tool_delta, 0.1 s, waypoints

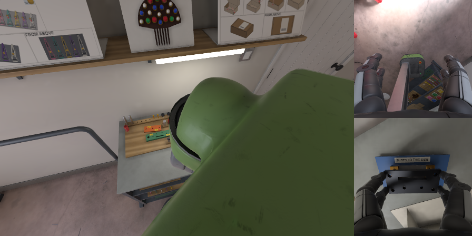R 255 754 654, 0 100 1, 99 0 -12, 111, tips 19 -64 148, 18 63 147, -18 63 147, -18 -64 147. L -299 602 -563, 0 100 0, -82 0 58, 126, tips 18 74 147, 18 -74 147, -18 -74 147, -18 74 147. Base. Head -60 52. Camera 1662, 0 79 62, 100 0 0

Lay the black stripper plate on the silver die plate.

R500500508500500500485t500529502i500455499m500454499r500549499 L500500500499500501500 B501500501 E499500
